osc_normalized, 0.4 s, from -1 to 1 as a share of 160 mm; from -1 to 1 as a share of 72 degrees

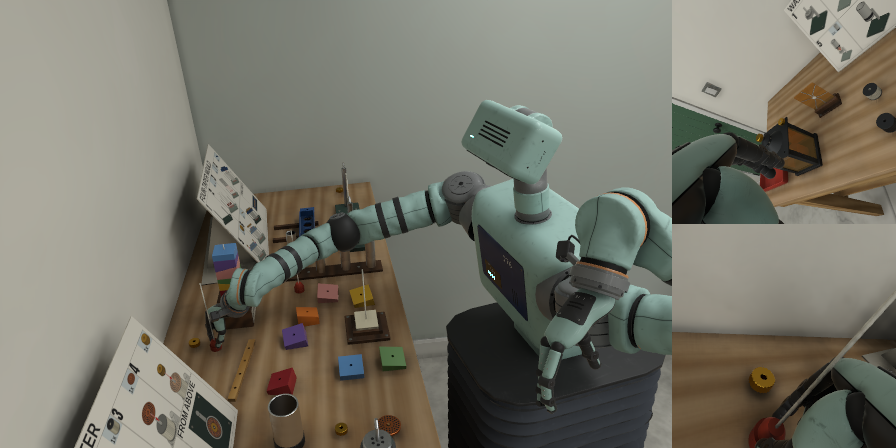R 710 -227 903, 24 12 -96, 44 -90 0, 8, tips 13 25 104, 13 54 105, 6 37 58. L 247 421 1222, -9 20 -98, -93 -37 1, 81, tips 13 10 103, 18 -89 104, 3 -90 105. Base. Camera 609 872 1748, -17 -87 -47, -97 24 -9

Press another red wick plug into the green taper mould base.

[0.000, 0.000, 0.386, 0.000, 0.000, 0.000, 1.00, 0.005, 0.005, 0.000, 0.002, -0.008, 0.000, 0.000, 0.000, -0.010, 0.000, 0.000, 0.000, 0.000, 0.000, 0.000, -1.00, 0.000, 0.000, 0.000, 0.000, 0.000, 0.000, 0.000, 0.000, 0.000, 0.000, 0.000, 0.000]
